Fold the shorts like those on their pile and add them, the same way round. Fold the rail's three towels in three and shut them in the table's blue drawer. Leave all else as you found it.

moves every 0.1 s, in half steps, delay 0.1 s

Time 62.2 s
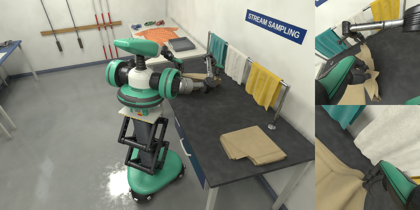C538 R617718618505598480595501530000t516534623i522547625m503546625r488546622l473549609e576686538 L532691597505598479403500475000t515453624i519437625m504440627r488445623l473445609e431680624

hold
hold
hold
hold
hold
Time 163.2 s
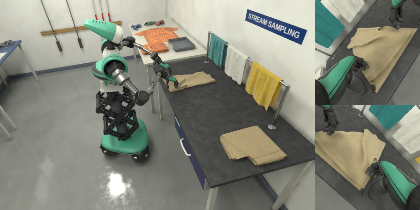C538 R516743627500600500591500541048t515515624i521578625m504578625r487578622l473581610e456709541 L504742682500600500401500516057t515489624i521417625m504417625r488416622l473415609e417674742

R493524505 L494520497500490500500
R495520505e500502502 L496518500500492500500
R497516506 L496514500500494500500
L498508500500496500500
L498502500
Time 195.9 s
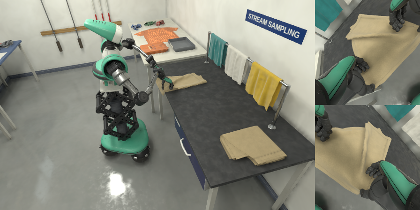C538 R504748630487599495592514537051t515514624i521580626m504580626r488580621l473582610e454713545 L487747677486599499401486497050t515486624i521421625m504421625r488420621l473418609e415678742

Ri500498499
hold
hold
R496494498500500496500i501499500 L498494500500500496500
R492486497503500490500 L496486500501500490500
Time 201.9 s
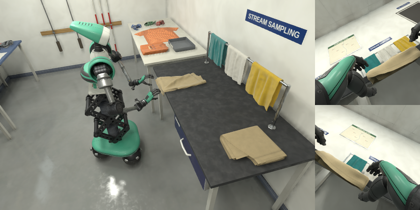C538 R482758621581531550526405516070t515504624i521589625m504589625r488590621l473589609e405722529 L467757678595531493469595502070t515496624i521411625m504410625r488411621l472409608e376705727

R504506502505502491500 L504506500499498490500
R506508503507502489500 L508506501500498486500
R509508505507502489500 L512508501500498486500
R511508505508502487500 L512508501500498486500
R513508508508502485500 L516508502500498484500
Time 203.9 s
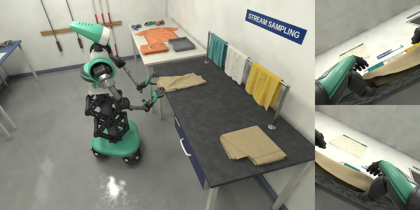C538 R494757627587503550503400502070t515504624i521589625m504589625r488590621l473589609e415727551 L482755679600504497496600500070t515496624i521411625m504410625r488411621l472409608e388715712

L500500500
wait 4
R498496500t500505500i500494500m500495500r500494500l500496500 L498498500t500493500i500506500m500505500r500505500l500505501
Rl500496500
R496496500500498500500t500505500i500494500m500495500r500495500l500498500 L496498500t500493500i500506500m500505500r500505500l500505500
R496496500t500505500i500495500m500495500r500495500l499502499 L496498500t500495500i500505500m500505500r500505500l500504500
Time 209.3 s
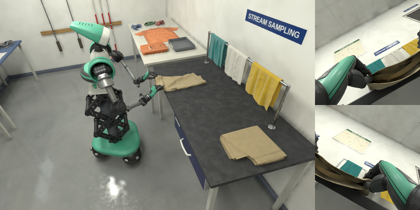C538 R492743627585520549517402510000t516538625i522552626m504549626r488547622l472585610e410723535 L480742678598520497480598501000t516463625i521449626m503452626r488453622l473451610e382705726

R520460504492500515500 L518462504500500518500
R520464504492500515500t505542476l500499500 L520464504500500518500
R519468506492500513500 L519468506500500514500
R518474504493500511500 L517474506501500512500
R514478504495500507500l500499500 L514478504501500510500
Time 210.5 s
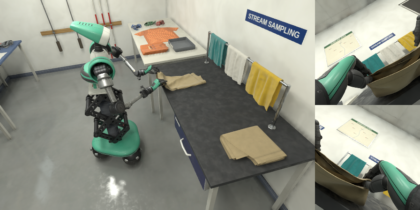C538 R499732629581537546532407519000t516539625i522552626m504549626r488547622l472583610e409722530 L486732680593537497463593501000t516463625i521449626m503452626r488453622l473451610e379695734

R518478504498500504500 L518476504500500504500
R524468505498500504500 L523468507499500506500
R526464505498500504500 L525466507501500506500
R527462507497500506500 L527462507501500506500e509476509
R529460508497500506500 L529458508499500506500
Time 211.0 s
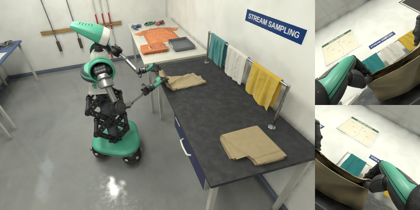C538 R503727630580540546534408520000t516539625i522552626m504549626r488547622l472583610e410722532 L491726681591541497459591502000t516463625i521449626m503452626r488453622l473451610e380693735

R533454508497500506500 L533454510499500506500
R533450508495500505500 L533450510501500506500
R535446508495500507500 L533446510501500508500
R535446508495500507500 L535444508501500508500
R535442508497500508500 L537440511499500508500
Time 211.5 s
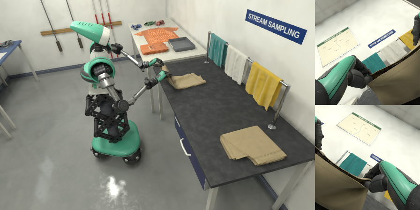C538 R512715632577546544540411523000t516539625i522552626m504549626r488547622l472583610e417720535 L499715683589546497454589502000t516463625i521449626m503452626r488453622l473451610e382687737

R535440508497500508500 L535440510499500508500e518468504
R535438508495500507500 L535438510501500508500e520462504
R535436508495500509500 L535434510501500510500
R533434508495500509500e561440497 L533432510501500510500
R533430508495498507500e557440499 L533430508501500508500
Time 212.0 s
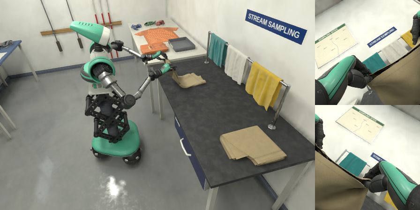C538 R521700634574553542546415526000t516539625i522552626m504549626r488547622l472583610e432709534 L509699686585553497447585502000t516463625i521449626m503452626r488453622l473451610e387679738

R532430506497498508500e550442502 L531430508501500508500
R530428506497500508500 L529428508499500508500
R528428505497500508500 L529426510499498508500
R527428507497500506500 L527428507501500506500
R527426507497500506500 L527428509501500506500e521448492
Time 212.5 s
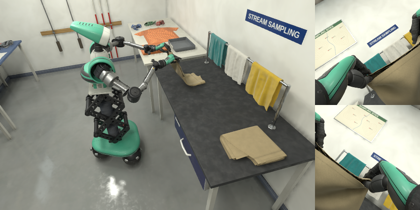C538 R530683636570559541551419529000t516539625i522552626m504549626r488547622l472583610e445695536 L517681688580559497441580502000t516463625i521449626m503453626r488453622l473451610e392669737

R525426507497500506500 L525428507499500506500e521446490
R524426505497500506500 L525426507499498506500e517446490
R524430505496500503500 L523430507501500506500e520450486
R524428505496500503500 L523428507502500504500e516450486
R520430504497500506500 L521430507500500504500
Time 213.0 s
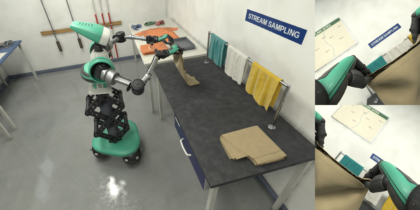C538 R537664638567564539555423532000t516539625i522552626m504549626r488547622l472583610e453681540 L524663690577564497436577502000t516463625i521449626m503453626r488453622l473451610e397656735

R518432504 L519432506499500506500
R518436504498500504500 L518436504501500506500
R516436504498500504500 L516436504502500504500
R514438502498500504500 L514440504500500504500
R512442501498500504500e510456517 L512442503500500504500e510454481
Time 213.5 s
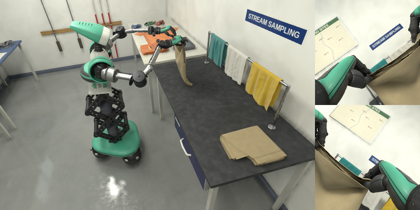C538 R542648639564567537558426534000t516539625i522552626m504549626r488547622l472583610e457669546 L530647691574567497433574503000t516463625i521449626m503453626r488453622l473451610e401643730

R510444501e508456517 L511444505500498504500e507456479
R508450501498500502500 L510448503502498504500
R508452501500500502500 L508454501
R508458503500500504500 L506460503500500502500
R506464503 L506466503500500502500
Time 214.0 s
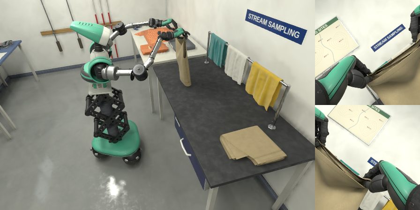C538 R545634640562570536560428535000t516539625i522552626m504549626r488547622l472583610e459659552 L533633692571570498430571503000t516463625i521449626m503453626r488453622l473451610e403634725

R502478500 L502478502
hold
R498498498
hold
hold
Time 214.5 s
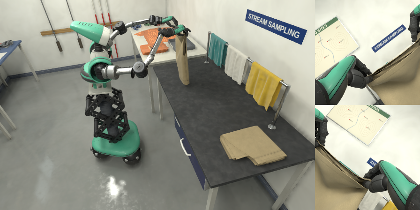C538 R546630640561571536561429535000t516539625i522552626m504549626r488547622l472583610e459656554 L534629692571571497429571503000t516463625i521449626m503453626r488453622l473451610e404632723

hold
hold
hold
hold
hold
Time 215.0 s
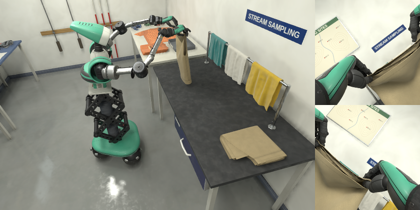C538 R546630640561571536561429535000t516539625i522552626m504549626r488547622l472583610e459656554 L534629692571571497429571503000t516463625i521449626m503453626r488453622l473451610e404632723

hold
hold
hold
hold
hold
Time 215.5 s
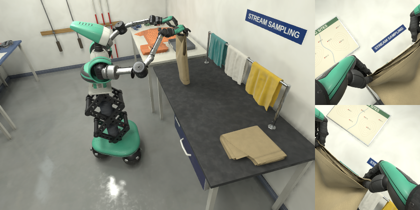C538 R546630640561571536561429535000t516539625i522552626m504549626r488547622l472583610e459656554 L534629692571571497429571503000t516463625i521449626m503453626r488453622l473451610e404632723

hold
hold
hold
hold
hold
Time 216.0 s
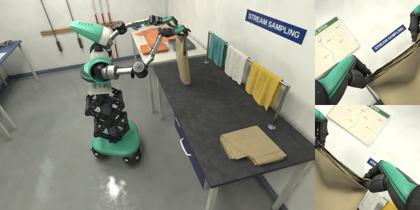C538 R546630640561571536561429535000t516539625i522552626m504549626r488547622l472583610e459656554 L534629692571571497429571503000t516463625i521449626m503453626r488453622l473451610e404632723

hold
hold
hold
hold
hold
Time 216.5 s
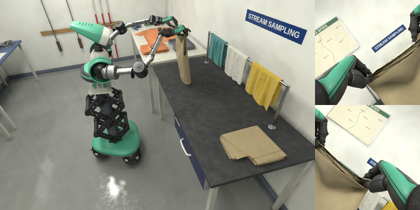C538 R546630640561571536561429535000t516539625i522552626m504549626r488547622l472583610e459656554 L534629692571571497429571503000t516463625i521449626m503453626r488453622l473451610e404632723

hold
hold
hold
hold
hold
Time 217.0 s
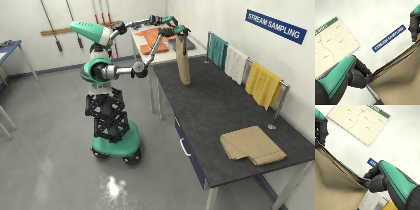C538 R546630640561571536561429535000t516539625i522552626m504549626r488547622l472583610e459656554 L534629692571571497429571503000t516463625i521449626m503453626r488453622l473451610e404632723

hold
hold
hold
hold
hold
R510500499 L509500505
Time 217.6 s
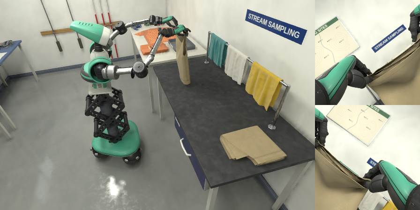C538 R546630640561571536561429535000t516539625i522552626m504549626r488547622l472583610e459656554 L534629692571571497429571503000t516463625i521449626m503453626r488453622l473451610e404632723

R524502501498500500500 L521502511
R530506502 L527506513
R528508501 L527508513
R522510499 L519510512
R514512498 L511512509
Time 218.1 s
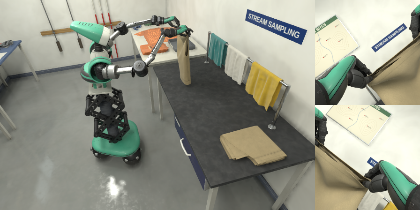C538 R552631641561571535561430536000t516539625i522552626m504549626r488547622l472583610e460656557 L539630694570571497429571503000t516463625i521449626m503453626r488453622l473451610e408633720

R503520494 L501520508e500500502
R495526491 L491526505e493504511
R489534489 L483532504
R485538488 L479538504
R481538488 L478540501502498502500t505458476
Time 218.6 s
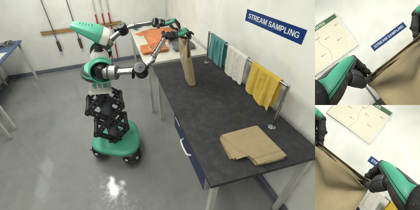C538 R552637641561571536561429536000t516539625i522552626m504549626r488547622l472583610e460659556 L539636695571571497429571503000t516463625i521449626m503453625r488453622l473451610e407635721

R479536487498500502500 L476536501502498504500
R478536485498500504500e494514469 L474536501
R475534487495502505500 L474536501499500506500
R473536487495502505500 L470536500501500508500
R471536486495500505500 L468534500501498508500
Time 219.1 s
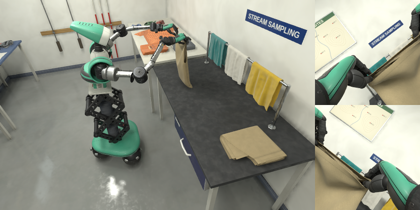C538 R546647639560572535562431537000t516539625i522553626m504549626r488547622l472583610e458665549 L534646693569573497428569503000t516463625i521449626m503453625r488453622l473451610e404639727

R470536484495500505500 L464534498501498506500
R466534484495502507500 L462534495501498506500
R464534484495502507500 L462534495501500506500e476502517
R464532484495500505500 L460534497501500506500
R461534485495500505500 L458532497501500508500
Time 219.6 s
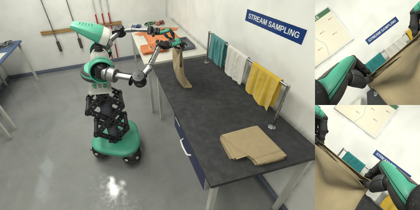C538 R538656637556576532566435538000t516539625i522553626m504549626r488547622l472583610e456669543 L525656691565576498424565503000t516463625i521449626m503453625r488453622l473451610e399641731

R462536483495502507500 L458534495499498508500
R462534483 L460534495499498508500
R462534483495500505500 L460534495501500508500
R463534485495500507500 L460534497501500508500
R463536485495500507500 L460536497501498506500
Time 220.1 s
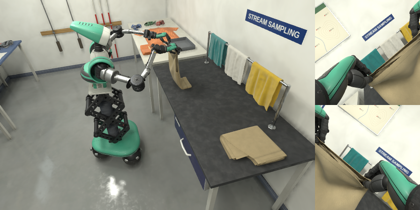C538 R528665634552579531569439540000t516539625i522553626m504549626r488547622l472583610e453673536 L515665689560580497420560503000t516463625i521449626m503453625r488453622l473451610e393644735

R465536486495502507500 L462536497501498508500
R465536486495502507500e489502476 L462534495501500510500
R467534486495500509500 L464534496501500510500
R468534484493500509500 L466534496501500508500e481500508
R469534486493500507500 L466532496501498508500e485500506
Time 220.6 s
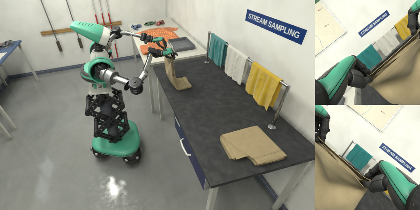C538 R518675632547584528572445542000t516539625i522553626m504549626r488547622l472583610e451675531 L505674686554584498416554503000t516463625i521449626m503453625r488453622l473451610e388647738

R469532488493502507500 L466530496503498510500
R469532486495502507500 L468532496503500510500
R471532486495500509500 L470530498501500508500
R473530487495500507500 L470530498501500508500
R473528489493500507500 L470528498501498508500
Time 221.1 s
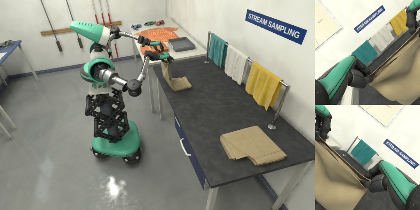C538 R510683630541588525576452544000t516539625i522553626m504549626r488547622l472583610e448677528 L497682684548588498412548503000t516463625i521449626m503453625r488453622l473451610e385648740

R473528489493502507500i496474487 L472528499501498508500
R475526489495502505500 L474526499501500508500
R477526489495502505500 L476524499501500508500
R479524489495500505500 L476522499501500506500
R481522488495500505500 L478520499501498506500
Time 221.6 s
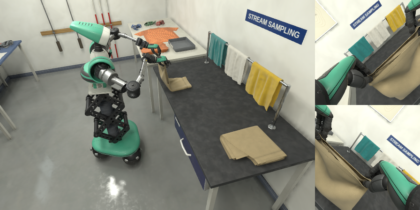C538 R503690628537591522578458545000t516539625i522553626m504549626r488547622l472583610e446678526 L490689683542591498409542504000t516463625i521449626m503453625r488453622l473451610e383650741

R483520490495500505500 L480520500501498506500
R485518490 L482518500501498506500
R487516490496502503500 L484514502
L490508503500500502500
R497502494
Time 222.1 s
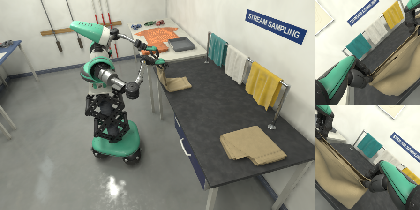C538 R498695627533592519580462547000t516539625i522553626m504549626r488547622l472583610e445679524 L485694681538593499407538503000t516463625i521449626m503453625r488453622l473451610e381651741

hold
hold
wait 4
R493508493498500504500 L490504503502500502500
R483514492497500506500 L482512500501500506500e494494501
R477520491495502507500 L476518497503498508500
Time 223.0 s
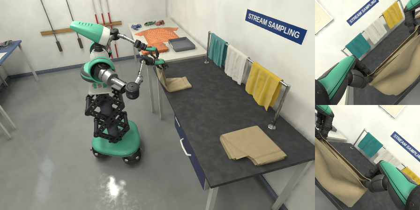C538 R497696627532593519580463547000t516539625i522553626m504549626r488547622l472583610e445679524 L484695681537593498407537503000t516463625i521449626m503453625r488453622l473451610e381651742

R477522491493502507500 L476520495503498508500
R481528492493500509500 L478526495503500510500
R487530494493500509500 L484528498501500512500
R493530495493500511500 L492528499500500514500
R498530498490500513500 L498528502502500516500
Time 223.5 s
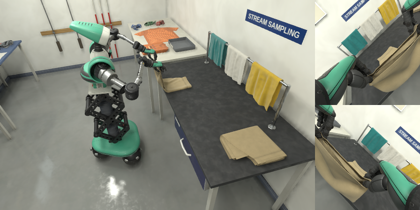C538 R492702626525596515583471548000t516539625i522553626m504549626r488547622l472583610e444680524 L479701680529596499404529504000t516463625i521449626m503453625r488453622l473451610e381651742

R508530499490502515500 L508528503502500516500
R516528502490502515500 L513528506502498516500m502511493
R522528503490500513500 L521526509502498516500
R524526503492500513500 L525524509500500514500
R524522503493500511500 L525520509501500512500m501512493e528494487
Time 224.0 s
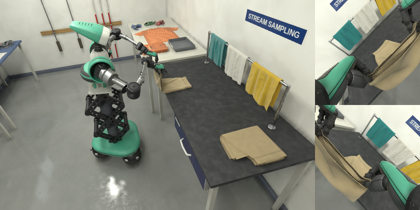C538 R494710626513599508585484549000t516540625i522553626m504549626r488547622l472583610e446682528 L481709680515599500401515503000t516463625i521449626m505453625r488453622l473451610e387650739

R522516501495500507500e512494516 L521516509501500510500e524490489
R514508500496500503500 L511508505
R506502497498500502500
hold
hold
